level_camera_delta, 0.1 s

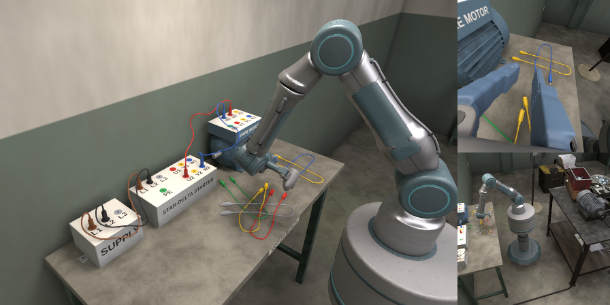R 186 598 957, 42 48 78, 83 15 -54, 27. Base. Camera 731, 2 52 86, 100 -4 0

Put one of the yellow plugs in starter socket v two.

R500552501501484484500 B500500500
